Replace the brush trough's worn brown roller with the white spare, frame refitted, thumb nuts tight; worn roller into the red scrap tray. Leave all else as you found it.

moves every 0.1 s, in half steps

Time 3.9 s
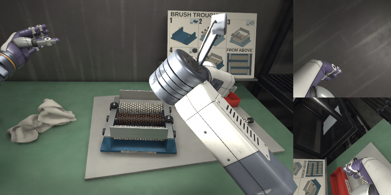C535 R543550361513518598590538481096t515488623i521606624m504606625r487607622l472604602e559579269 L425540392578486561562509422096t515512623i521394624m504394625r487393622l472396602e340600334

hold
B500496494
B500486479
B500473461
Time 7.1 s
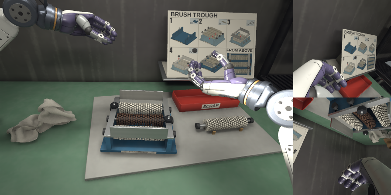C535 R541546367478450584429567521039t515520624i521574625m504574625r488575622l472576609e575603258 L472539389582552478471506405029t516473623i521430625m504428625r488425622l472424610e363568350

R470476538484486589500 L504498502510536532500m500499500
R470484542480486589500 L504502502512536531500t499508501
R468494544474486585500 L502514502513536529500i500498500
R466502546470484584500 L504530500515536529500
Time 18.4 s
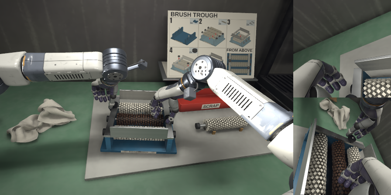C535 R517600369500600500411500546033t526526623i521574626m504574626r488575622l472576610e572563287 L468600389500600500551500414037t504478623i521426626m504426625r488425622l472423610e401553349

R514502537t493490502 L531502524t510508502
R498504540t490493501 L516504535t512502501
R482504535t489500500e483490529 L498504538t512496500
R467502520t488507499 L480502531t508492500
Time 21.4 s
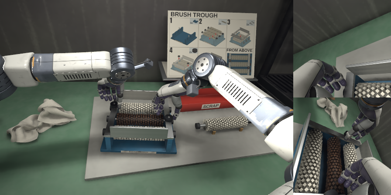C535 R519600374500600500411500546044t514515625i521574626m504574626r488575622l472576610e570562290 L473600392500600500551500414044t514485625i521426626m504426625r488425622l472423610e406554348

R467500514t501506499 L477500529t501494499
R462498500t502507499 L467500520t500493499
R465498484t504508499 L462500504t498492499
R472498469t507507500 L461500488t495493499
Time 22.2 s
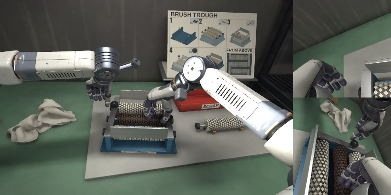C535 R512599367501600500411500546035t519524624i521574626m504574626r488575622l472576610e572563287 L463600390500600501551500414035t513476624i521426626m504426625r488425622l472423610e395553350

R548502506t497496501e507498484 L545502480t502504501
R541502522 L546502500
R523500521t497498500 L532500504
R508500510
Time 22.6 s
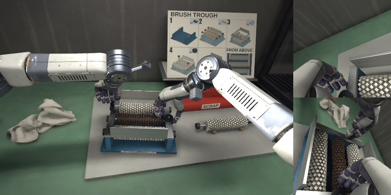C535 R521600369500600500411500546039t516520625i521574626m504574626r488575622l472576610e573563286 L472600388500600500551500414040t514480625i521426626m504426625r488425622l472423610e403553348

hold
hold
R500500500
hold
hold
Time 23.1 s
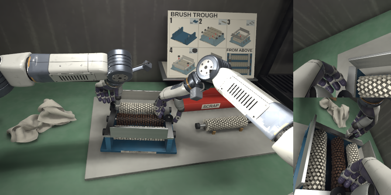C535 R521600369500600500411500546040t515519624i521574626m504574626r488575622l472576610e573563286 L472600388500600500551500414040t514480625i521426626m504426625r488425622l472423610e403553348

L498500502
hold
hold
hold
R504498498500514500500 L506498496500516500500
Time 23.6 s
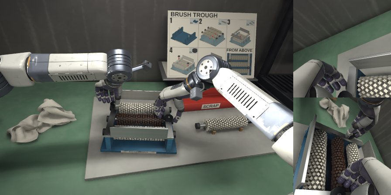C535 R521600369500600500411500546040t515519624i521574626m504574626r488575622l472576610e573563286 L472600388500600500551500414040t514480625i521426626m504426625r488425622l472423610e403553348

R508496496500532500500 L510496492500532500500
R508496496500548500500 L506496492500546500500
R504498496500558500500 L502498496500558500500e446492507
R500500498500572500500 L498500498500574500500
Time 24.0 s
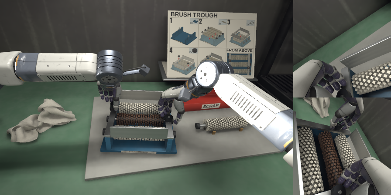C535 R522599368500600500432500574040t515519624i521574626m504574626r488575622l472576610e575562280 L473600387499600500518500402040t514480625i521426626m504426625r488425622l472423610e396553350

R498500500500588500500 L498500500500588498500
R496500500500594500500 L498500498498594498500
R496500500500596500500e494472504 L498500498500596500500
R498500502500598500500 L498502498500598500500
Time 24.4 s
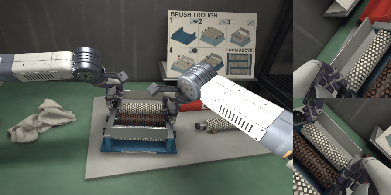C535 R522599368500600499490501600040t515519624i521574626m504574626r488575622l472576610e575559278 L473599386499600501455500411040t514480625i521426626m504426625r488425622l472423610e381556351

R500500502500604500500 L498500500500602498500e442536501
R498500502500606500500 L496500500498604498500
R498500502500604498500 L496500502498602498500
R500500502500602498500e452466577 L498502502498600498500
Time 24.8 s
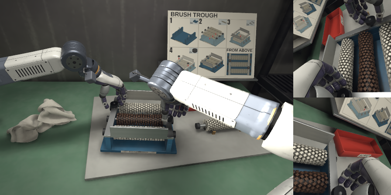C535 R522599368499600501557500582040t515519624i521574626m504574626r488575622l472576610e570553288 L472599386500600500408500461040t514480625i521426626m504426625r488425622l472423610e373564352

R502502502498602498500 L498502502500602498500
R500502502498604500500t500511500i500489500m500489500r500489500l500491500e436468579 L498500502500604500500t501493500i500506500m500511500r500511500l500509500
R498504500498604500500t500510498i500494499m500497499r500493500l500494500e423444570 L500500502500606500500l500511500
R500500500498598498500t500503500i500496500m500497500r500497500l500499500e425434554 L500500502500598500500i500506500m500505500r500506500
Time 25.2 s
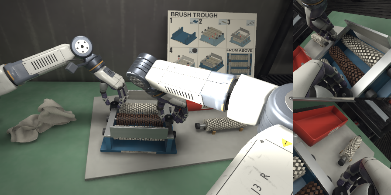C535 R522600369499600501594501533026t515526624i521567626m504568626r487568622l472570610e558545302 L472599386500600500402500522029t515476625i521430626m504434626r487433622l472430610e383570353

R502496500498584498500t500500499i500497500m500498500r500495500l501494500 L500502500500582498500t500494500i500506500m500500499r500503500
R500498500498548500500t502519495i500488497m500492498r500494500l500493500 L498500498500546500500t500493498i500504499m500503499r500504500l501504500
R500502500498496500500t504537486i500479493m501488496e498494498 L500500500500496500500t502477492i500512496m501508497
R500500498498448500500t506544478i499476490m501487495 L502500500502448502500t504464483i499519492m501512496
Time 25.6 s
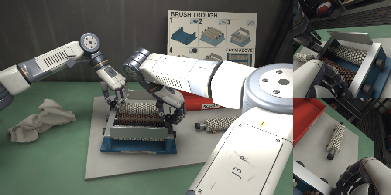C535 R521599369500600500600500505020t515529623i521564625m504565624r488562622l472564610e551540308 L472600386500600499413501549022t516471624i522434625m504435625r488438622l473437610e393570352

R500498498500416500500 L500498498502414502500t503464484i499519493
R502498498500400500500i499475490m500487495r500498500l500498500 L504498498500400500500m500512496r500502500l500502500e410488499
R504498498500394500500t504537481i500476490m500488495e566520425 L504496500500396498500t502468486m500513496
R506498498500394500500t502532486i499479492m501489496 L504496500502398498500t502471488i499517495m500512496
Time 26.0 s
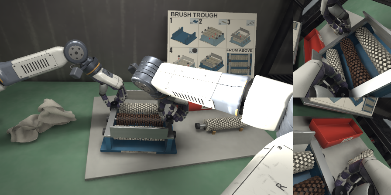C535 R521599369500600500575500566018t517531623i523563625m503565625r488560622l472562610e561542296 L472600386500600500401500484020t516470624i521434625m503435625r488440622l473438610e376568352

R506498500500398500500t501526490i495485495m501492498 L506496502500400500500t502475490i499514496m501511496
R506498498500396500500t499519493i499488496m501494498e554540423 L506496502500398500500t501480493i499511497m501509497
R506498498500396502500t499515495i499490497m500495498 L506496502500396500500t500483494i499509497m501507497
R506500500500394502500t498511497i499492498m500496498 L504496502500394500500t500486496i499507498m501506498
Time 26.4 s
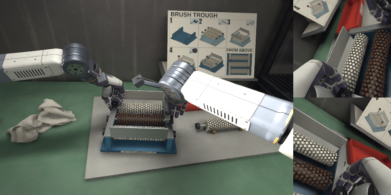C535 R521599368500600499515501599019t517530623i522564625m504566625r488560622l472562610e571549282 L472599386500600500435500424021t516471624i521435625m504435625r488441622l473439610e374558351

R506500500502398502500t498510498i499491498m501495498 L504496504500398500500t500487496i499506498
R506498502502400500500t498513496i499490497m501494498 L504498504500400500500t501485496i499508498m500507498e572462494
R506498502502404500500t499515496 L504500504500404502500t501481494i499509497m500508497
R506498504502406500500 L502500504500406502500t502479493i500510497
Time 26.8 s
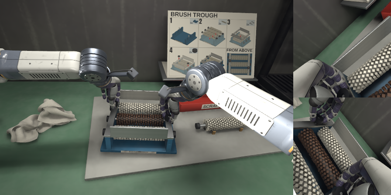C535 R521599368501600499457501590020t516529624i522564625m504566625r488560622l472562610e575556277 L473599386501600500489500401022t515472624i521435625m504436625r488441622l473439610e386551350

R508498504502402502500t500516495i499490497 L502500504498402502500t502478493i500510497m501509497r500501500l500501500
R506498504500398502500m500493497 L502500504498398502500e601496483
R506498506500406502500 L502500504498404502500
R504498506502420502500 L502500502500420502500
